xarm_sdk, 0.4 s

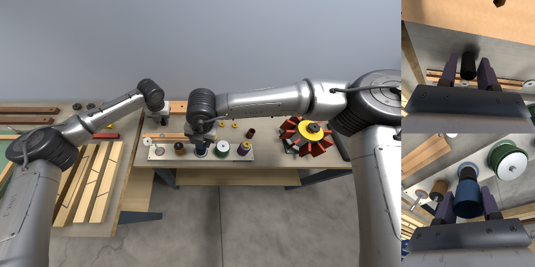R 456 -2 994, 0 0 -100, -26 -96 0, 45. L 609 177 896, 0 0 -100, -1 -100 0, 37. Base. Head 0 61. Camera 226 0 1450, 49 0 -87, 0 -100 0
right.set_servo_cartesian([455.7, -1.7, 993.9, -179.7, 0.0, -15.3])
right.set_gripper_position(406)
left.set_servo_cartesian([608.6, 177.3, 895.6, -180.0, -0.1, -0.3])
left.set_gripper_position(337)
base.move(0.0, 0.0, 0.0)
head.move(0.0, 60.8)

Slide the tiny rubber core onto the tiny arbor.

right.set_servo_cartesian([455.6, -1.8, 993.9, -179.7, 0.0, -15.3])
right.set_gripper_position(380)
left.set_servo_cartesian([608.5, 177.3, 895.8, -180.0, -0.2, -0.4])
left.set_gripper_position(174)
base.move(0.0, -0.1, 0.0)
